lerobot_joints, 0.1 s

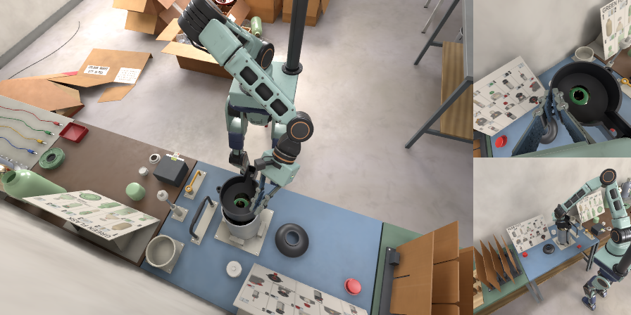R joints 25 41 68 116 89 -67 119, 569 111 338, 58 -29 -76, -49 -87 -3, 5. Torso joints 448. Base. Camera 809 174 1071, -47 -20 -86, -24 97 -9
{"j1.pos": 25.4, "j2.pos": 40.7, "j3.pos": 67.7, "j4.pos": 116.3, "j5.pos": 88.9, "j6.pos": -66.9, "j7.pos": 118.6, "grip.pos": 3, "t1.pos": 448.4, "forward.pos": 0.0, "left.pos": 0.0, "turn_left.pos": 0.0}

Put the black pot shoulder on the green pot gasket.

{"j1.pos": 25.3, "j2.pos": 41.0, "j3.pos": 67.3, "j4.pos": 116.4, "j5.pos": 88.5, "j6.pos": -66.7, "j7.pos": 118.9, "grip.pos": 0, "t1.pos": 448.4, "forward.pos": 0.0, "left.pos": 0.1, "turn_left.pos": 0.0}
